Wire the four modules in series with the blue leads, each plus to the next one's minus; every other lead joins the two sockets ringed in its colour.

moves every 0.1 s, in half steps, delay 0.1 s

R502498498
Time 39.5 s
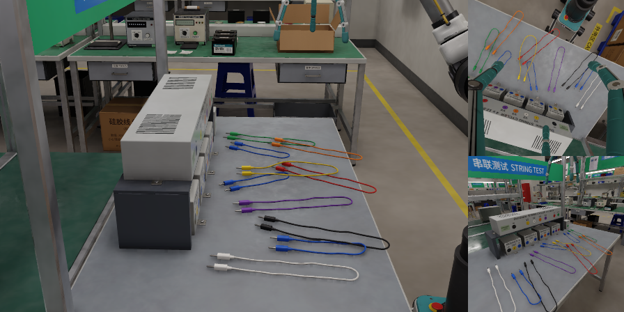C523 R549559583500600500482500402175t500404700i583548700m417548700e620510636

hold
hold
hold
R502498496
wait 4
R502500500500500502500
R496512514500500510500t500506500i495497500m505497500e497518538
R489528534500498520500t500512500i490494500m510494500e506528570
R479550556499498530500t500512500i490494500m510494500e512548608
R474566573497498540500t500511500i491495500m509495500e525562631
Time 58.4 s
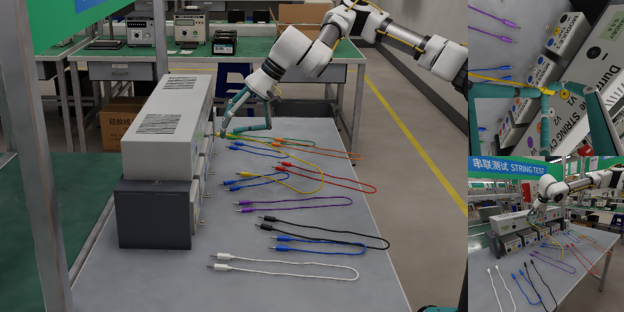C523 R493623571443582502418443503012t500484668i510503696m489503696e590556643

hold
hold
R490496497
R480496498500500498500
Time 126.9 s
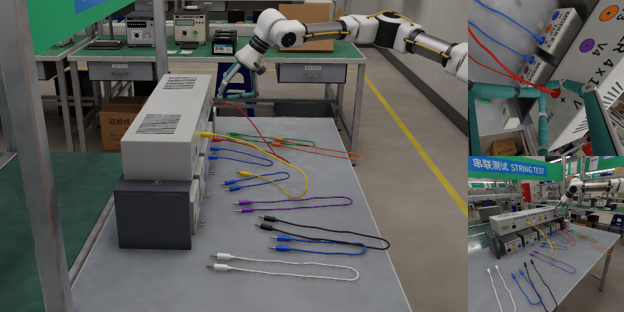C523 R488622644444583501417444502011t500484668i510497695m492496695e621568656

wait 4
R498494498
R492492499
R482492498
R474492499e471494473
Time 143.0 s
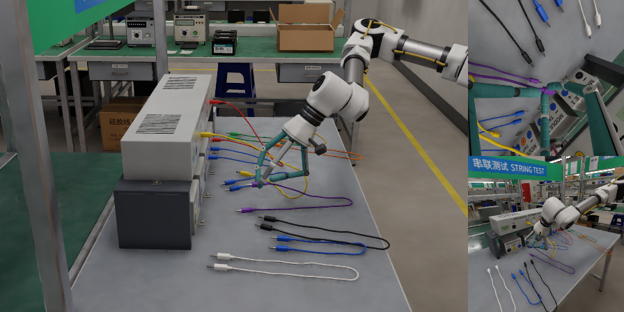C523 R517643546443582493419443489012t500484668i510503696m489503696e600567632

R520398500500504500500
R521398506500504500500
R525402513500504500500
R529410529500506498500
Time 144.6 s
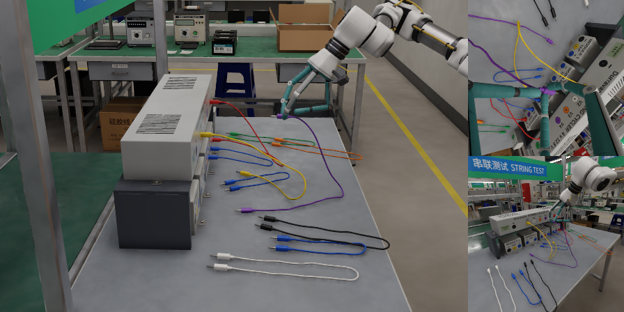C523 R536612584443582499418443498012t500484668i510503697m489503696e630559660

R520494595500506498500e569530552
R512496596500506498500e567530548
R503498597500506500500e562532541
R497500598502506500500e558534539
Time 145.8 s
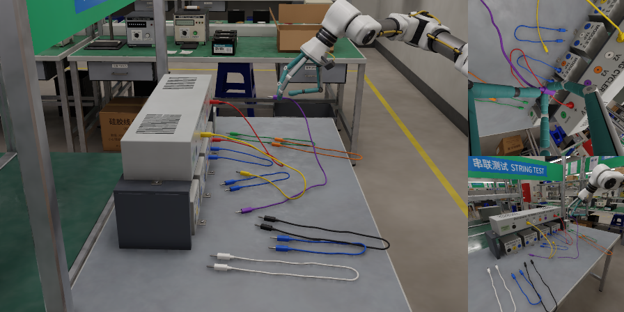C523 R534613628443582502418443503012t500484668i510503697m490503696e653572674

R466504589
R449502577e492498497
R433498563e469488489
R421494546e452480481
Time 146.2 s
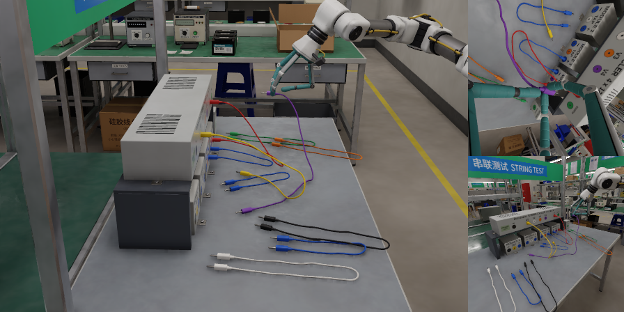C523 R527615643443582502418443504012t500484668i510503697m490503696e652572674

R412494533e437478473
R405494524e431478468
R407494518e428478464
R432496511
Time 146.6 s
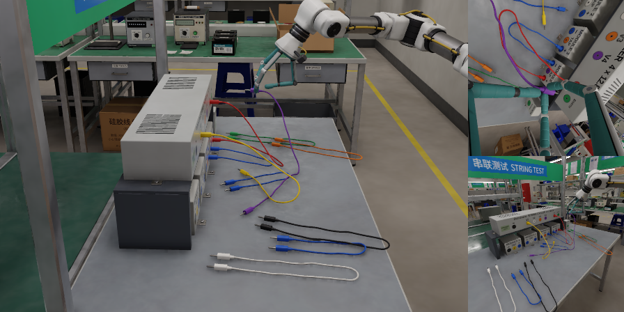C523 R514614648443582502418443504012t500484668i510503697m490503696e642569670

hold
hold
hold
R500496498502500502500
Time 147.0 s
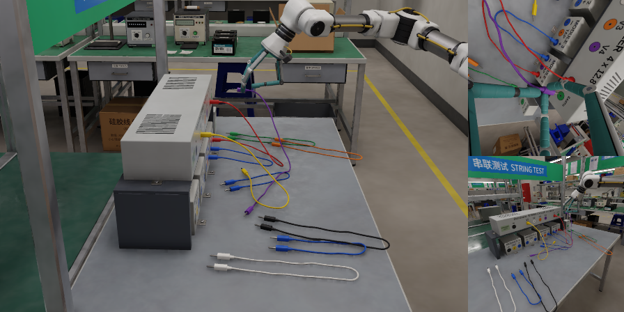C523 R508614649443582503418443504012t500484668i510503697m490503696e638567668

hold
hold
hold
R476508501
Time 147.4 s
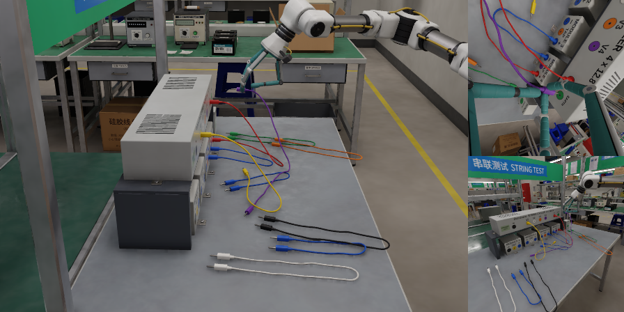C523 R507614649443582503418442503012t500484668i510503697m490503696e638568668

R451520507
R441544508
R447566508
R467580504
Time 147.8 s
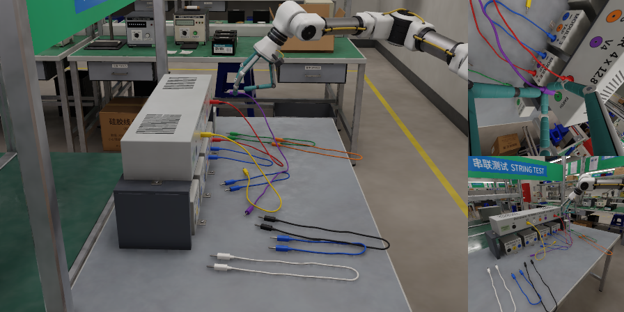C523 R499621651443582503418443503012t500484668i510503697m490503696e632569665

R486590502e484532498
R496596500e490530501
R500598498
R502598496
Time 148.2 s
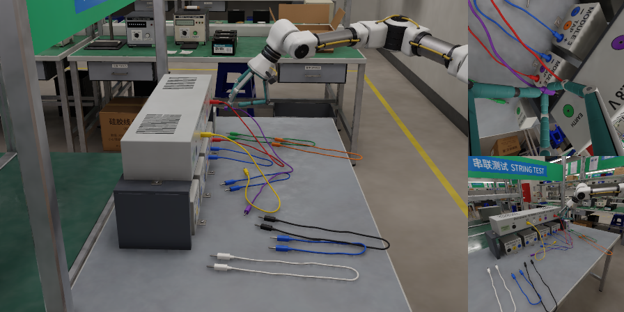C523 R497636651443582503418442503012t500484668i510503697m490503696e630573665

R502600496
R501600494
R501596490
R501582488e485530494
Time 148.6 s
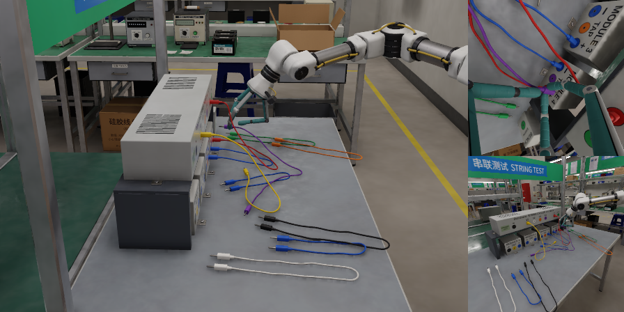C523 R497652650443582503418443503012t500484668i510503697m490503696e629579665

R501568490
R501550492
R502534496
R504520496
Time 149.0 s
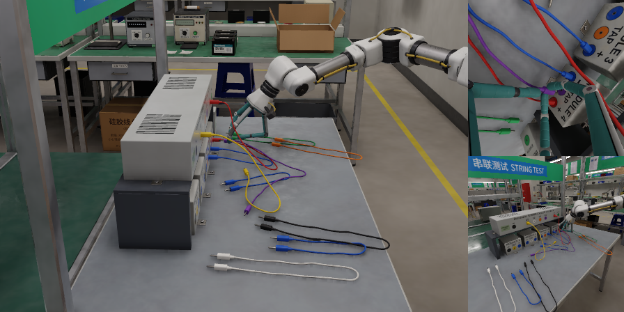C523 R497660650443582503418443503012t500484668i510503697m490503696e628582664

R502508498
hold
hold
hold
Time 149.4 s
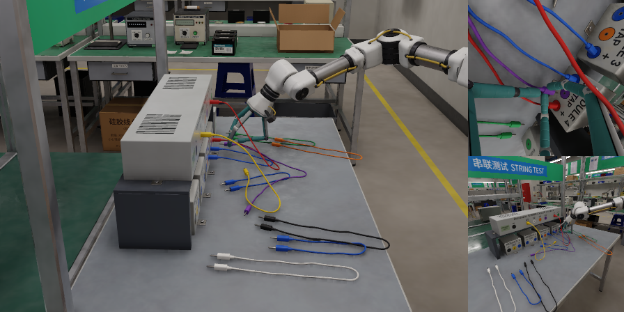C523 R497661650442582503418442503012t500484668i510503697m490503696e628583664

R490498497500498498500
R480498498498496498500
R472496497
R472498497498496498500
R476496497500496498500
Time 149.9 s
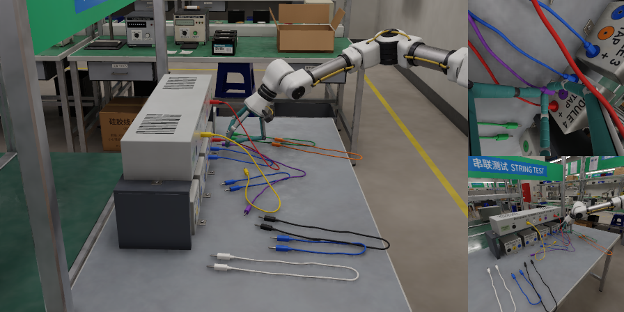C523 R494662649443582501418443503012t500484668i510503697m490503696e625583662

R480496500
R482496498
R484496498
R488496499
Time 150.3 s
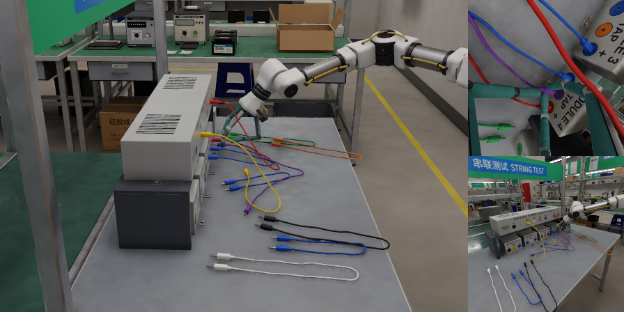C523 R490662650444583501417444501012t500484668i510503697m490503696e621583660

hold
hold
hold
hold
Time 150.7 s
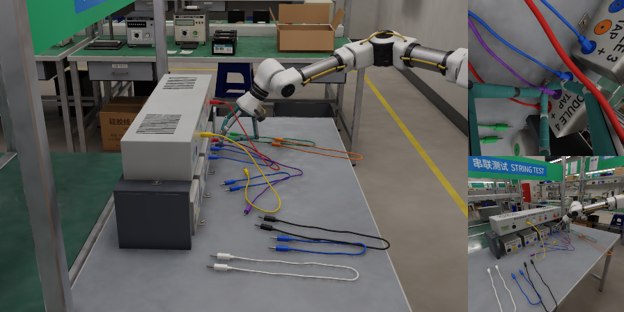C523 R489662650444583501417444501011t500484668i510501696m490501696e621583659

Ri474490488m526490488
hold
Ri474492488m526492488
Ri475497489m525497489
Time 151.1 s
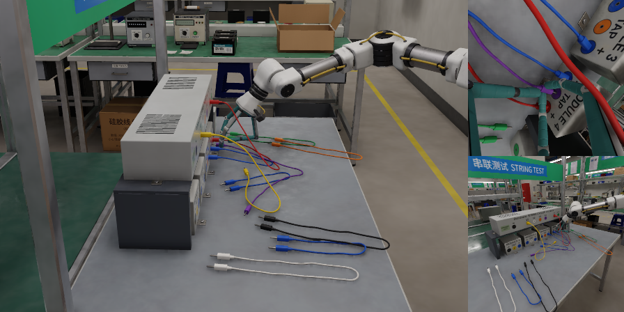C523 R489661650444583501417444501011t500484668i509497695m491497695e620583659

hold
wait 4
R498494498
R492492499
R482490498
